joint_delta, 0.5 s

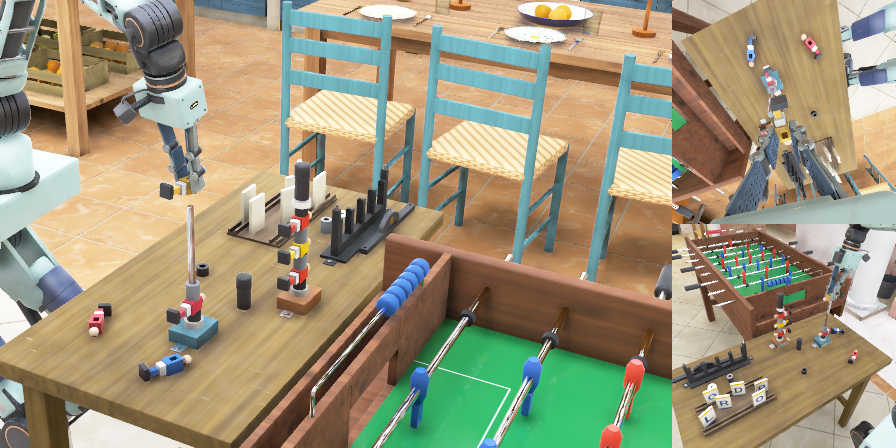R joints 17 24 -7 78 17 82 -105, 528 -130 296, 4 25 -97, -98 21 1, 20. Torso joints 256. Base. Camera 1251 -1414 931, -30 85 -44, 93 36 4

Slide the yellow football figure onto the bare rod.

R557565518417537562394480 B500500500
